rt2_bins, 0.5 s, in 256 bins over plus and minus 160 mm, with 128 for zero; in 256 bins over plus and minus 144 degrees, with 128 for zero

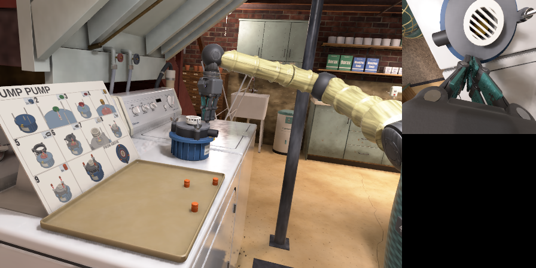R 607 -608 149, 0 1 -100, 75 -66 0, 3. Camera 539 472 342, 8 -97 -24, -99 -10 7

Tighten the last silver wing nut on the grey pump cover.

0 128 128 128 128 128 98 255
